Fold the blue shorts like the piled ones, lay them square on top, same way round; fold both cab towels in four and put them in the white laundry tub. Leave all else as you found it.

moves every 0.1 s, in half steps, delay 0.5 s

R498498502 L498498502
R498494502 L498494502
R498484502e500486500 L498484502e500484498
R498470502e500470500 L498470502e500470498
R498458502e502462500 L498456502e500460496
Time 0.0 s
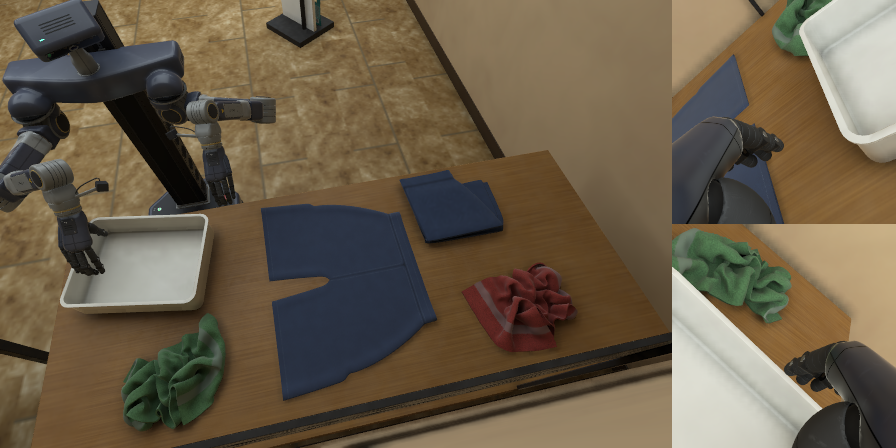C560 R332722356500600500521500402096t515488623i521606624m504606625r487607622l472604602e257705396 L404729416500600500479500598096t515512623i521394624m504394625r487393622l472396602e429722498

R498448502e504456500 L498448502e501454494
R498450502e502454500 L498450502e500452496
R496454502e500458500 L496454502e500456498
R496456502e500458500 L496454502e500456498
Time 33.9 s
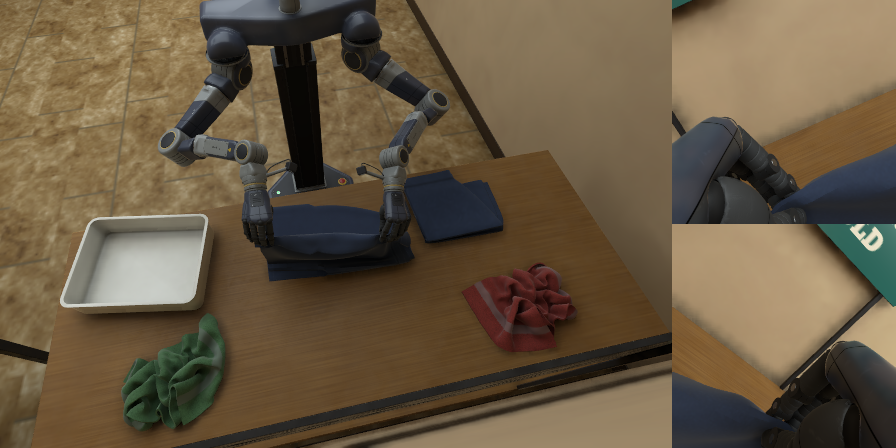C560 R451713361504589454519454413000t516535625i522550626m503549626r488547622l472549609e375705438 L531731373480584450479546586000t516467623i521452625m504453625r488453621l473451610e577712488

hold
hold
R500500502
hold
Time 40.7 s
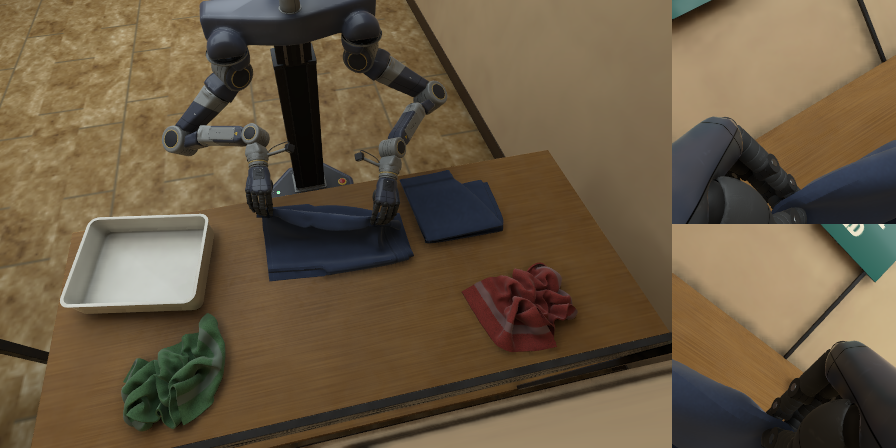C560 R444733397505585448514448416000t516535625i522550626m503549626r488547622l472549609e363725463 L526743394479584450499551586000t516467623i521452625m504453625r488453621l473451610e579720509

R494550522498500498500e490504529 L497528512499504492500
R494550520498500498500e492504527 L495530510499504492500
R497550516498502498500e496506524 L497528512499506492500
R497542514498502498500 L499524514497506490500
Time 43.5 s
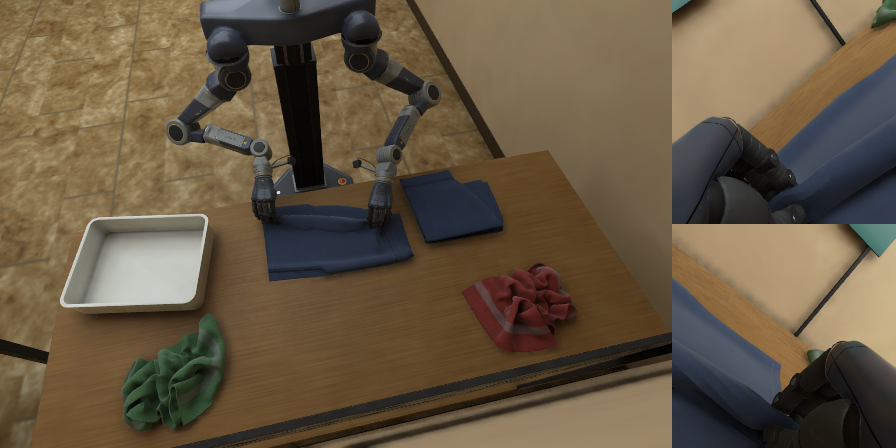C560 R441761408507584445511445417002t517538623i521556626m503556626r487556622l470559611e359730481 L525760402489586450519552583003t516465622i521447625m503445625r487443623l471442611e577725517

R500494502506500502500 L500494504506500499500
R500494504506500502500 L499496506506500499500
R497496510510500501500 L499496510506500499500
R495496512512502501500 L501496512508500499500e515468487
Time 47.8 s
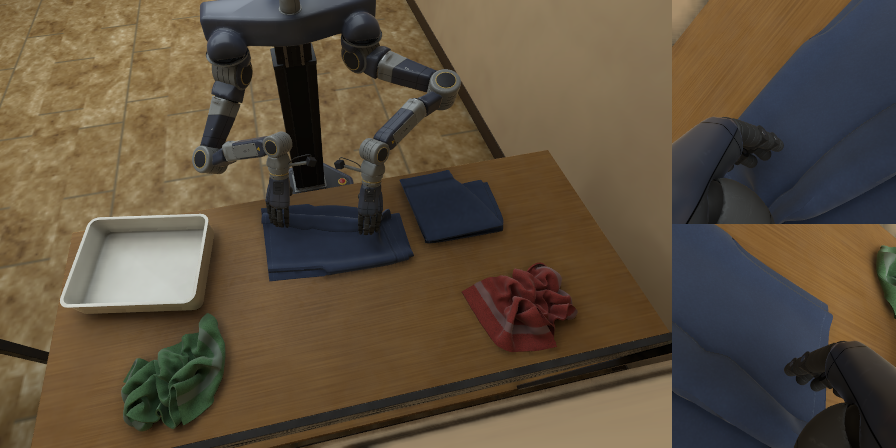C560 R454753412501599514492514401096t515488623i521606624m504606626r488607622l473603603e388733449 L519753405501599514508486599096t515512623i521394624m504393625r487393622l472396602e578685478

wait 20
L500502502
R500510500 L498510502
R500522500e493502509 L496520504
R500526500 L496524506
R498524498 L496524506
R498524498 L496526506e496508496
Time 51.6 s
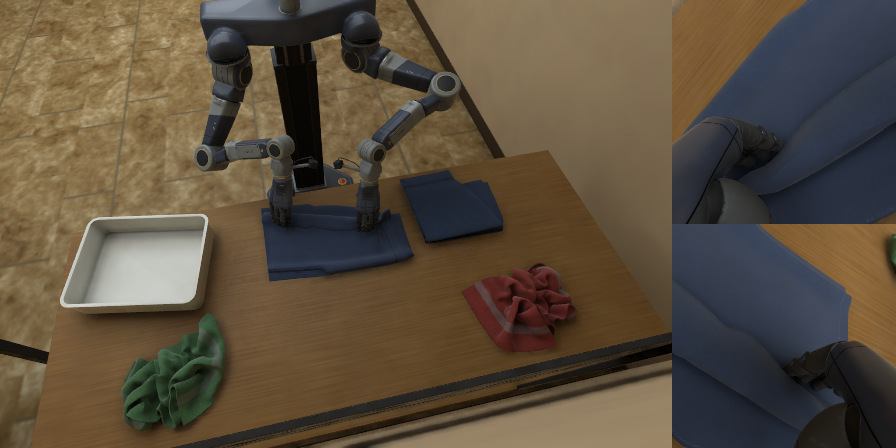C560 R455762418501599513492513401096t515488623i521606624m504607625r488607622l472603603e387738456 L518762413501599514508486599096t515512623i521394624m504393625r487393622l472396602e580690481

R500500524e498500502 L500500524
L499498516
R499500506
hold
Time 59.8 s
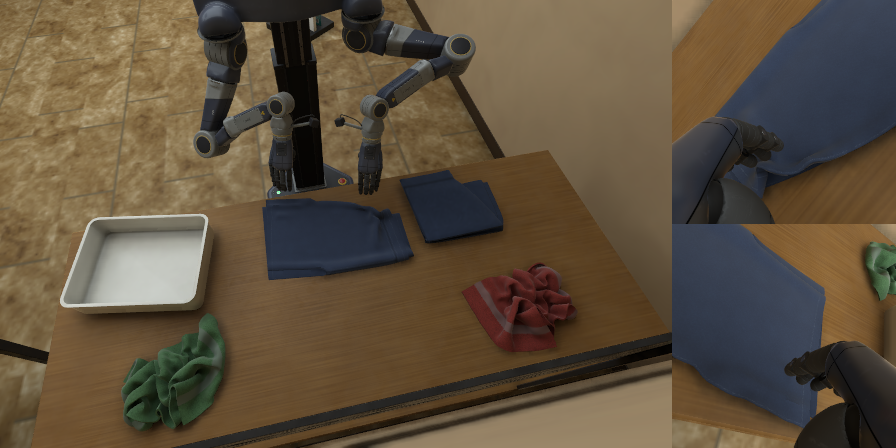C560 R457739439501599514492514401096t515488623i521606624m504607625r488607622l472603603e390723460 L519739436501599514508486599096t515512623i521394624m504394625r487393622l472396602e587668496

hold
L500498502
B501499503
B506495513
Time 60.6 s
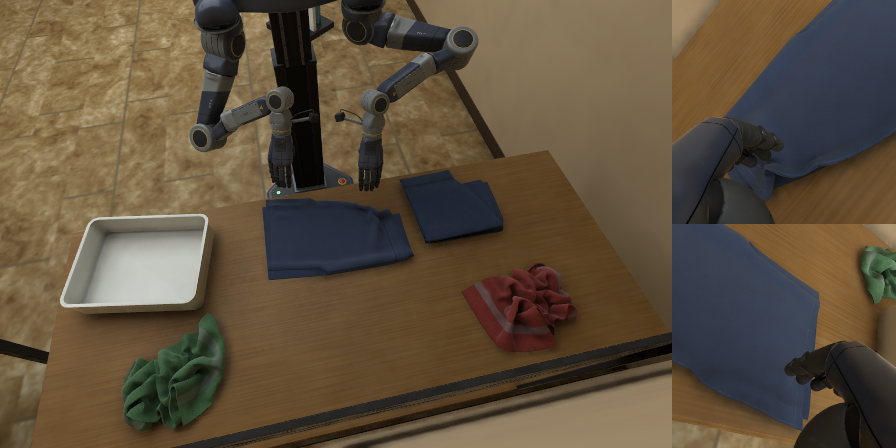C560 R457735440501599514492514401096t515488623i521606624m504607625r488607622l472603603e389717461 L519735436501599514508486599096t515512623i521394624m504394625r487393622l472396602e587663496

B531474567
B533473570
B533473571
B531475567
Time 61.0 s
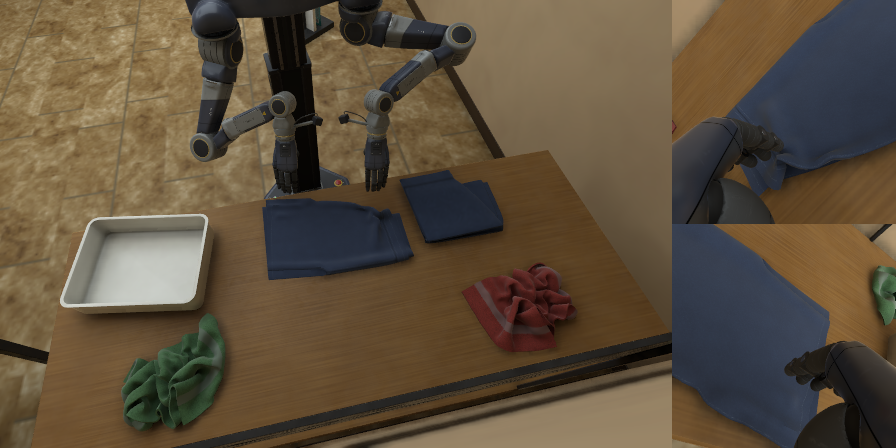C560 R461735432499599513501513401096t515488623i521606624m504607625r488607622l472603603e392717449 L524735435500599514499486599096t515512623i521394624m504394625r487393622l472396602e586663500

B528477560
B524480552
B519484541
B512489527
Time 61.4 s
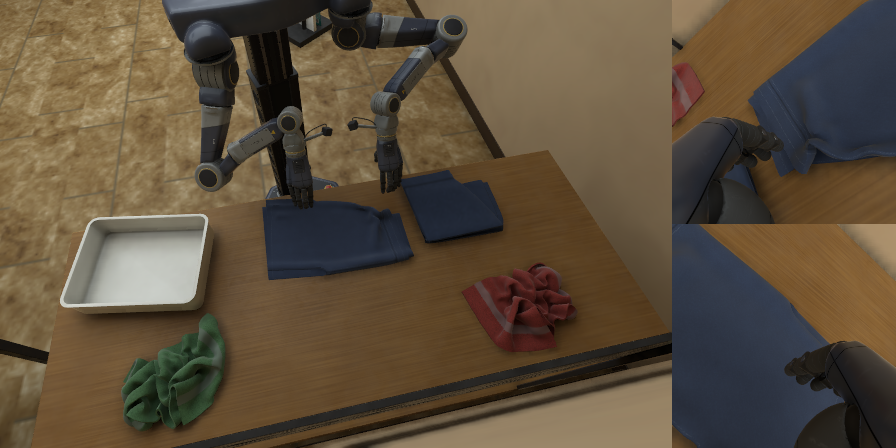C560 R474735418497599513522514403096t515488623i521606624m504607625r488607622l472603603e401717421 L534735434497599513478486597096t515512623i521394624m504394625r487393622l472396602e581663510

B505495513
hold
hold
hold
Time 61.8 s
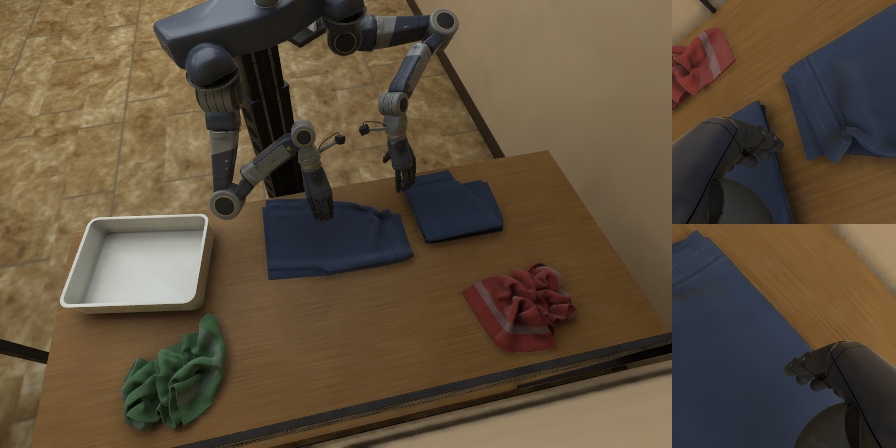C560 R485735408495599513538514408096t515488623i521606624m504607625r488607622l472603603e416717397 L542735434495599513462486592096t515512623i521394624m504394625r487393622l472396602e575663518

hold
hold
hold
hold
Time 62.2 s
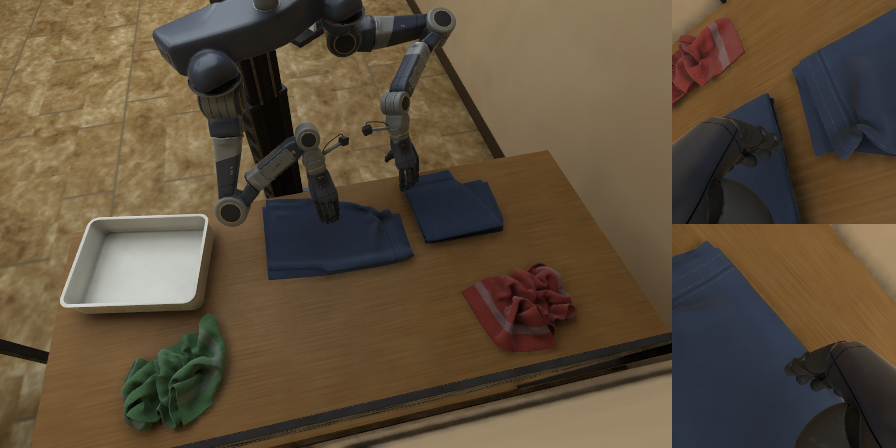C560 R489735407494599512542514410096t515488623i521606624m504607625r488607622l472603603e421717391 L545734435494599512458486590096t515512623i521394624m504394625r487393622l472396602e574663521

hold
hold
hold
hold
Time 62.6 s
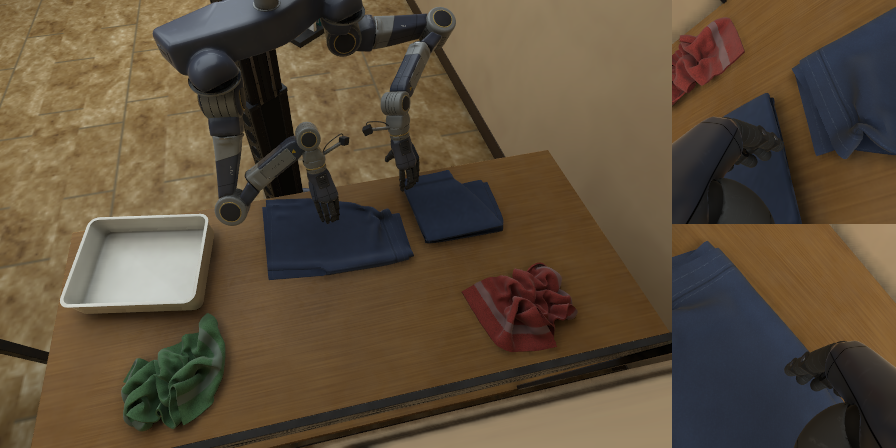C560 R489735406494599512542514410096t515488623i521606624m504607625r488607622l472603603e420717391 L545735435494599513458486590096t515512623i521394624m504394625r487393622l472396602e574663521

hold
hold
hold
hold
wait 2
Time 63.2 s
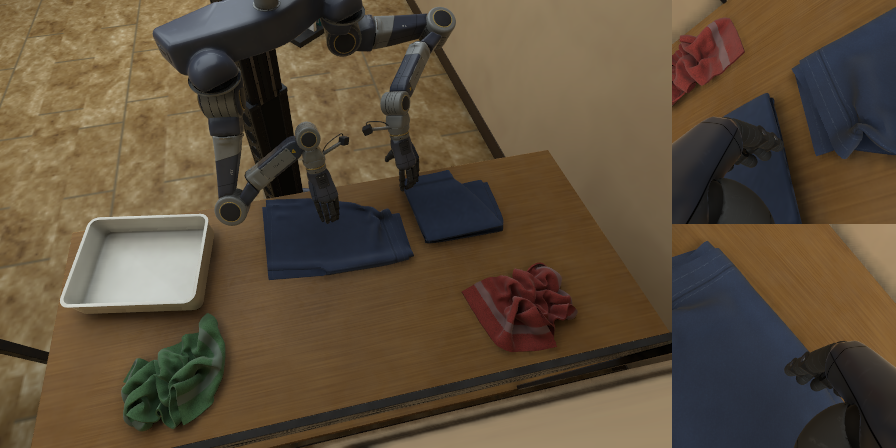C560 R489735406494599512542514410096t515488623i521606624m504607625r488607622l472603603e420717391 L545735435494599513458486590096t515512623i521394624m504394625r487393622l472396602e574663521

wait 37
R516500497498486498500t500508502i500497501m500496500r500496500l500497502 L513488509
R535502493496474496500t500518502i500489501m500488500r500488500l500490505 L527476518498502498500
R543502492496470496500i500489501l500490505 L532472523496502498500
R543502492496468496500t500511500i500489500m500489500r500489500l500490504 L532474523496502500500
R541502491497468494500t500503500i500489500m500488500r500489500l500492502 L532474523496500500500
R539502491497470494500t500504500i500490500m500489500r500490500l500496501 L532474521496500498500e485468535
R539502489495470494500t500506500i501500500m500501500r500496500 L530474521
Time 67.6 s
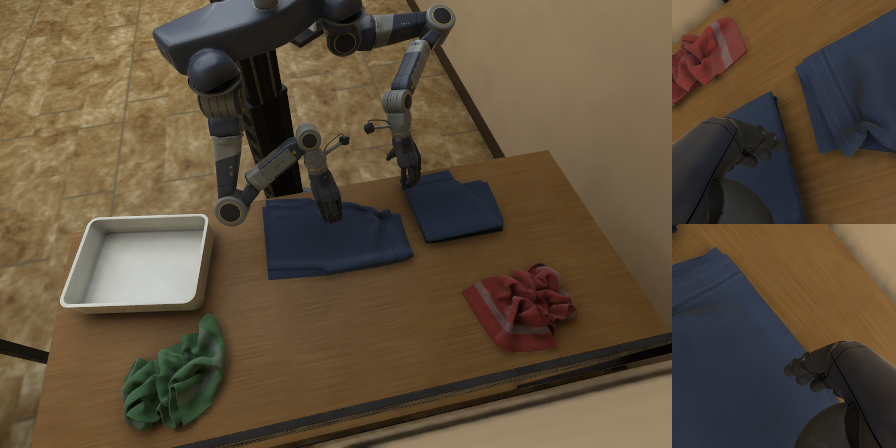C560 R492735406494599511549512414096t515492624i521603625m504604625r488604622l472601604e421717390 L547733436495599512458487590096t515512623i521394624m504394625r487393622l472396602e573662522

R541502489495468494500t501519498i500496500m500500499r500498500l500499500e504478476 L532474521498502498500
R541502491497468494500t500500499i500499500m500499500r500498500l500498500 L532474523496502498500
R541502491497470494500t501510499i500489499m500491499 L532472523
R541502491497470494500t499492500i500500499m500497500 L532472523498500500500
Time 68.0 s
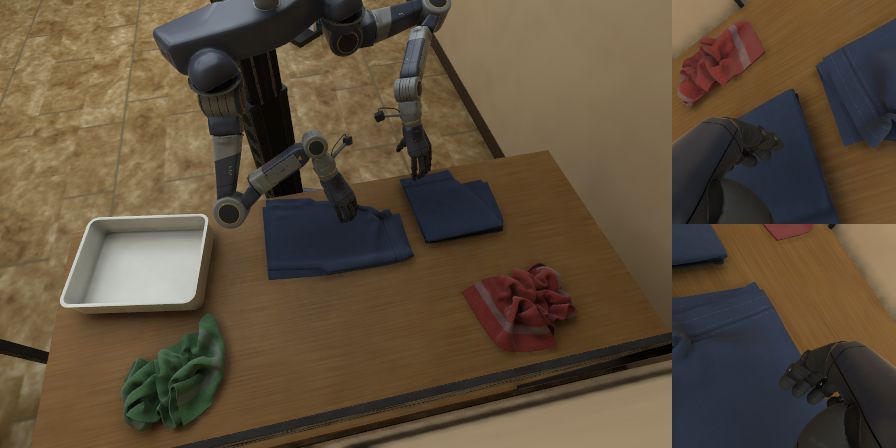C560 R501736404495600507566509426068t515506625i521589626m504590626r488591622l473589609e422713386 L554728440495599510459489590096t515512623i521394624m504394625r487393622l472396602e570657533

R541504491496470496500i500502500 L532474521496502500500
R541514489498470496500 L530474521496502498500
R545526488500468498500 L530474521e482484523
R547532488500468498500 L530474521498500500500e482484521
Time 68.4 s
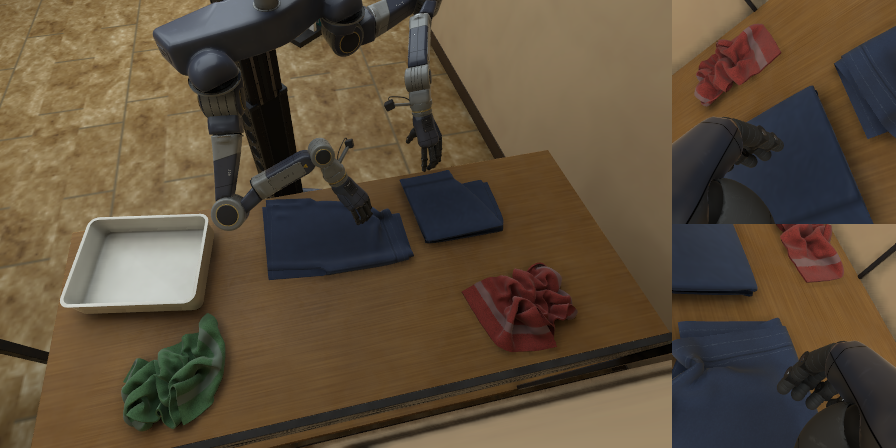C560 R510736401497600503583504444051t516518624i521584626m504586625r488585622l472587609e423709381 L562722445497600507460492591096t515512623i521394624m504394625r487393622l472396602e566650541

R547532488500470498500 L532474521496502500500e482494521
R545532488500470498500 L532474523496502498500
R545532490500468498500 L532474523
R545534490500468500500 L530474523498502500500
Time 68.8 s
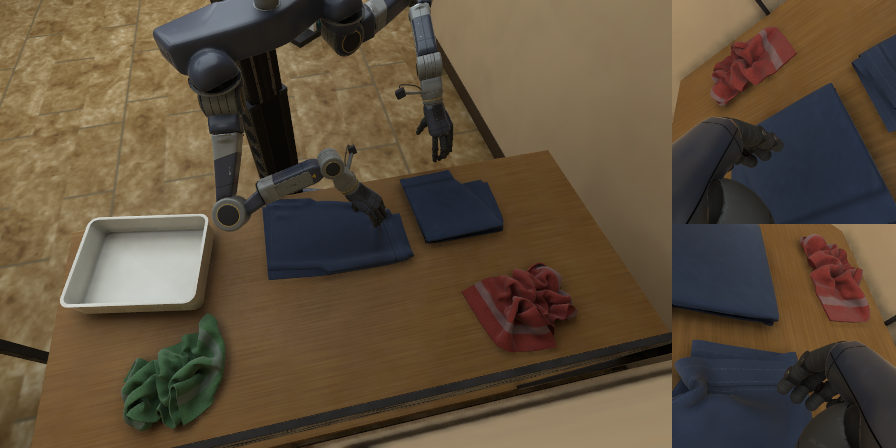C560 R522739399500600500595501468057t515511624i521584625m504583625r488584622l472586609e425705378 L570716450498600505461495592096t515512623i521394624m504394625r487393622l472396602e561647548

R547534488500470500500 L530472521496502498500
R547532488500470498500 L530474521
R543528490500472498500 L528476520498500500500e491500509
R525516494500482498500 L517484511
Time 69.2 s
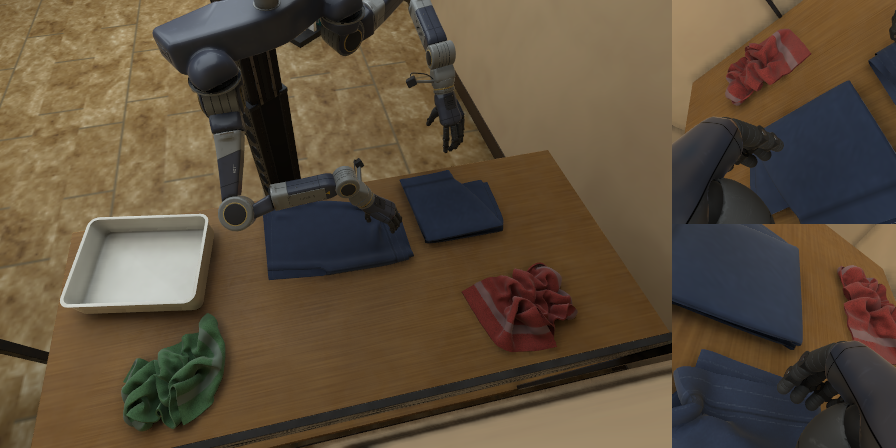C560 R533747396500600500600500492058t515511624i521584625m504583625r488584622l472586609e430701376 L578710455499600503461497592096t515512623i521394624m504394625r487393622l472396602e557645554

R504504498
hold
hold
hold
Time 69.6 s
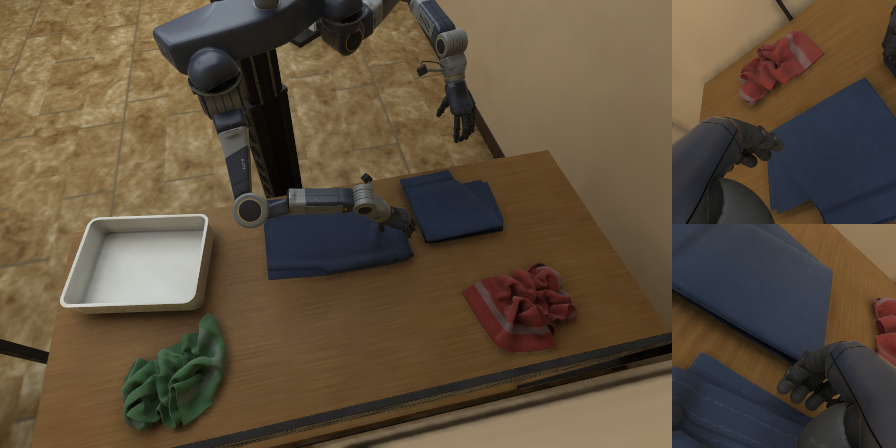C560 R544754393499600500599501516058t515511624i521584625m504583625r488584622l472586609e440697375 L586705459500600500462499593096t515512623i521394624m504394625r487393622l472396602e554646558

hold
hold
hold
hold
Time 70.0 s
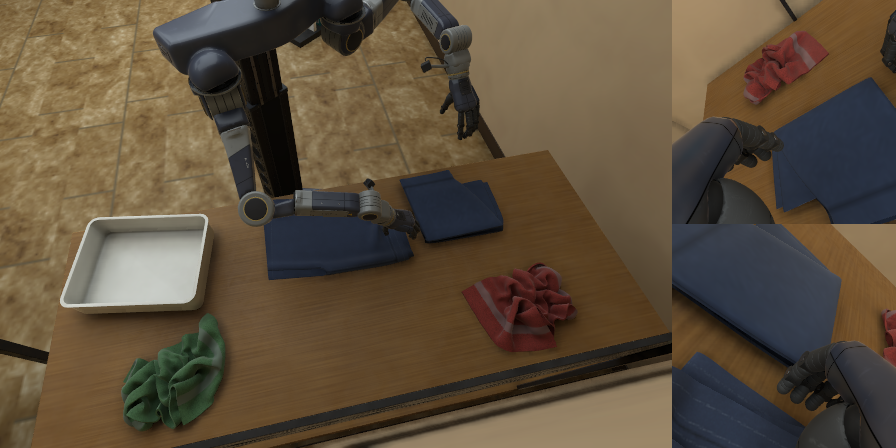C560 R546756392500600500598500521058t515511624i521584625m504583625r488584622l472586609e444697376 L587703460500600500462500593096t515512623i521394624m504394625r487393622l472396602e553646558

hold
hold
hold
hold
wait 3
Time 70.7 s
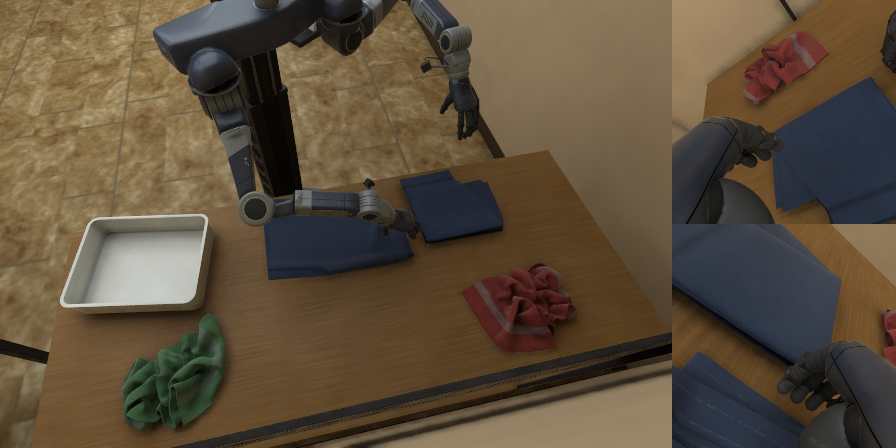C560 R546756392500600500598500521058t515511624i521584625m504583625r488584622l472586609e444697376 L587703460500600500462500593096t515512623i521394624m504394625r487393622l472396602e553646558

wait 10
R498512502
R500524504e508504505
R502528504
R500526502
R498520502
R498512500
R498508502
R498506502
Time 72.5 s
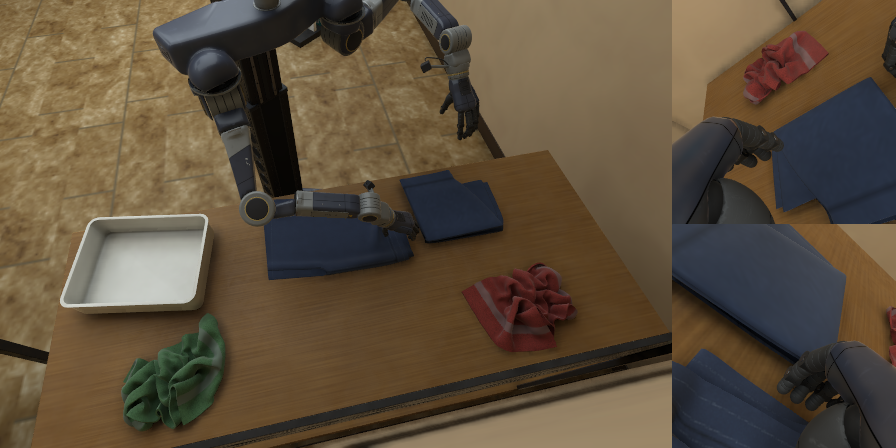C560 R546759393500600500598500521058t515511624i521584625m504583625r488584622l472586609e444698376 L587703460500600500462500593096t515512623i521394624m504394625r487393622l472396602e553646558

R498508500
R498508500
Rt501500501
R496504500
